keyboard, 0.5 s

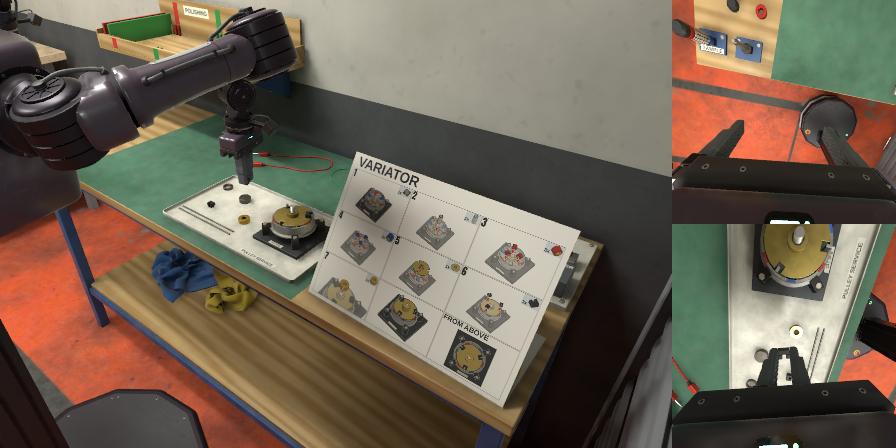R -216 543 1014, 0 100 -1, -41 -1 -91, 15. L -793 380 1194, 0 100 0, 86 0 -52, 110. Base. Camera 661, 0 56 83, 100 0 0

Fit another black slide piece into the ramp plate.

R> d87 f12 s44 e39 x15
